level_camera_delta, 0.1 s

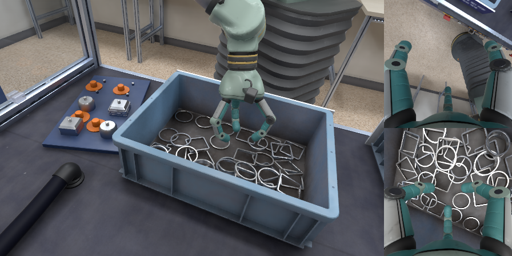R 133 372 414, 10 94 -33, -85 25 46, 57, tips 0 -36 138, 31 18 138, -32 18 138. L 704 65 608, 0 100 0, -83 0 -56, 142, tips 0 82 147, 71 -41 147, -71 -41 147. Base. Camera 443, 5 65 76, 100 -7 0

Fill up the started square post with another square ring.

R510496494495512496501t500500500i500500500m500500501 L500500500
